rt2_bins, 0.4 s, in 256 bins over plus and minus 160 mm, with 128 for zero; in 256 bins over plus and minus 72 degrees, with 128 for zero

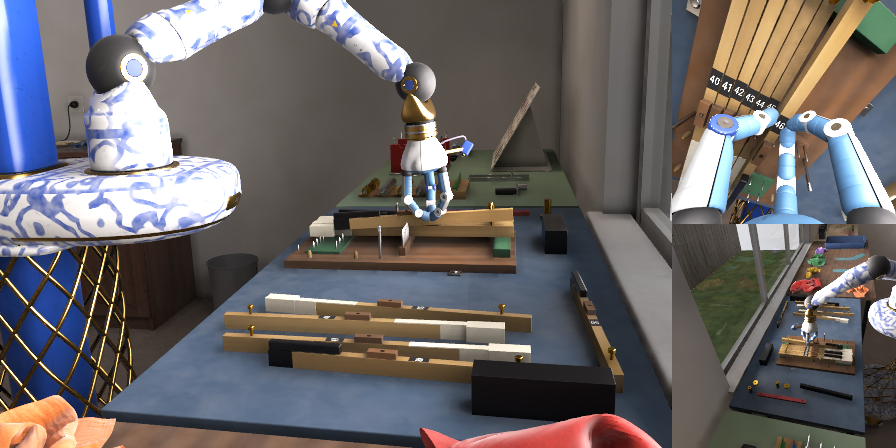R 551 225 844, 9 4 -100, -1 -100 -4, 6, tips 0 -15 145, 5 8 142, -5 8 142. Base. Camera 684 -1070 1137, -23 94 -23, 97 23 -5

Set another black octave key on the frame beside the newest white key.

0 128 127 120 128 130 128 232 128 128 128 128 128 128 128 128 128 128 128 128
